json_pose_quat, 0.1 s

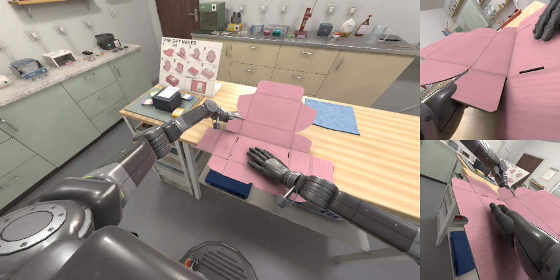R 452 -17 806, 16 31 -94, 62 70 34, 31, tips 55 104 75, 27 143 97, 4 156 99, -18 148 94, -40 124 84. L 667 127 811, 17 -30 -94, -47 81 -35, 29, tips 56 -104 74, 27 -143 96, 4 -153 102, -18 -145 97, -40 -123 85. Base. Head 24 44. Camera 98 34 1353, 61 29 -74, 41 -91 -3
{"right": {"position": [0.452, -0.017, 0.806], "rotation": [0.022, 0.342, 0.923, 0.176], "gripper": 0.031, "thumb": [0.055, 0.104, 0.075], "index": [0.027, 0.143, 0.097], "middle": [0.004, 0.156, 0.099], "ring": [-0.018, 0.148, 0.094], "little": [-0.040, 0.124, 0.084]}, "left": {"position": [0.667, 0.127, 0.811], "rotation": [0.043, -0.256, 0.951, -0.171], "gripper": 0.029, "thumb": [0.056, -0.104, 0.074], "index": [0.027, -0.143, 0.096], "middle": [0.004, -0.153, 0.102], "ring": [-0.018, -0.145, 0.097], "little": [-0.040, -0.123, 0.085]}, "base": [0.000, 0.000, 0.000], "head": [0.420, 0.769]}

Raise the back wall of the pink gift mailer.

{"right": {"position": [0.449, -0.019, 0.794], "rotation": [0.002, 0.347, 0.926, 0.148], "gripper": 0.015, "index": [0.026, 0.139, 0.101], "middle": [0.004, 0.148, 0.108], "ring": [-0.018, 0.142, 0.102], "little": [-0.040, 0.122, 0.087]}, "left": {"position": [0.665, 0.122, 0.817], "rotation": [0.039, -0.243, 0.955, -0.167], "thumb": [0.056, -0.104, 0.075]}}
